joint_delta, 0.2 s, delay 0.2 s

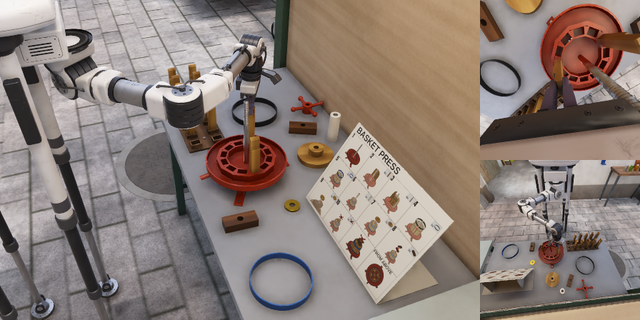R joints 55 92 -90 103 92 -90 78, 742 -26 959, -1 1 -100, -50 -86 0, 11. Torso joints 690. Base. Camera 292 -1204 1798, 25 72 -64, 94 -34 -1

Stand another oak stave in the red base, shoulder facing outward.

R500482483501477513502489
